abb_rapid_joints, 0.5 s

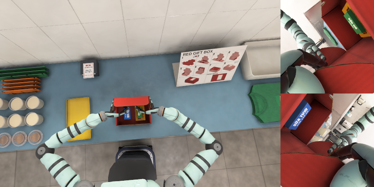R joints 67 71 -59 109 -27 22 12, 571 -92 960, 82 54 -21, -55 83 0, 81, tips 13 -11 103, 18 89 104, 3 90 105. L joints 77 69 -71 114 -6 5 3, 565 54 959, 86 -47 -21, 48 87 0, 81, tips 13 10 103, 18 -88 105, 3 -90 105. Torso joints 167. Base. Camera 405 -71 1990, 21 0 -98, -4 -100 0
T_ROB_R: MoveAbsJ [67.3,70.8,-58.9,108.8,-27.0,21.9,12.2], vmax, fine, tool0;
T_ROB_R: g_MoveTo 80.6;
T_ROB_R: Set_thumb [12.7,-10.7,102.8];
T_ROB_R: Set_index [17.8,88.8,104.0];
T_ROB_R: Set_middle [3.4,90.0,105.1];
T_ROB_L: MoveAbsJ [76.6,68.8,-70.5,114.0,-6.4,4.5,3.2], vmax, fine, tool0;
T_ROB_L: g_MoveTo 80.6;
T_ROB_L: Set_thumb [12.8,10.2,103.1];
T_ROB_L: Set_index [18.1,-87.8,104.7];
T_ROB_L: Set_middle [3.1,-90.2,105.0];
Set_torso [166.7];
Set_base [0.0,0.0,0.0];

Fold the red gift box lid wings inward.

T_ROB_R: MoveAbsJ [67.5,70.8,-59.3,109.3,-26.9,20.7,12.9], vmax, fine, tool0;
T_ROB_R: Set_thumb [13.4,-5.4,103.6];
T_ROB_R: Set_index [17.8,88.8,103.9];
T_ROB_R: Set_middle [3.4,89.7,104.7];
T_ROB_L: MoveAbsJ [76.8,68.6,-70.8,114.2,-6.2,4.0,3.4], vmax, fine, tool0;
T_ROB_L: Set_thumb [12.5,10.3,102.5];
T_ROB_L: Set_index [18.3,-89.5,104.1];
T_ROB_L: Set_middle [3.1,-90.0,105.0];
Set_base [-0.1,0.0,0.0];
